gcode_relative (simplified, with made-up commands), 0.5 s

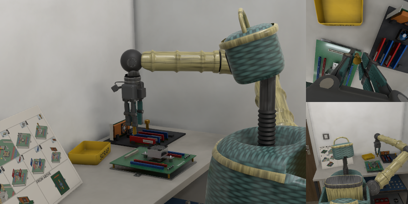R 727 -367 139, 1 -1 -100, 6 -100 1, 21. Base. Camera -400 1156 642, 55 -81 -22, -83 -56 -3

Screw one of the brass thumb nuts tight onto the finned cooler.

G91 G1 X-84.7 Y61.6 Z-15.6 A0.0 B0.0 C0.0 S15.6
